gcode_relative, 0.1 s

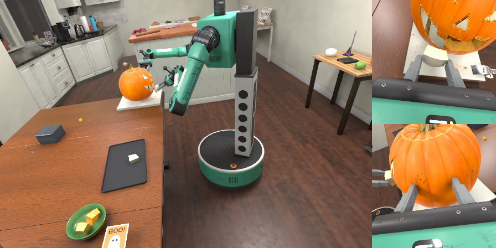R 704 82 973, -16 89 -42, 98 17 -1, 70. L 493 180 894, 79 31 -53, 41 -91 9, 47. Base. Camera -406 1409 1489, 42 -73 -54, -89 -43 -12

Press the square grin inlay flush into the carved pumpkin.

T1 G91 G1 X0.0 Y-0.5 Z0.0 A0.0 B0.0 C0.0 S70.0
T2 G91 G1 X6.4 Y-8.5 Z1.2 A-0.3 B-0.1 C-0.7 S44.6
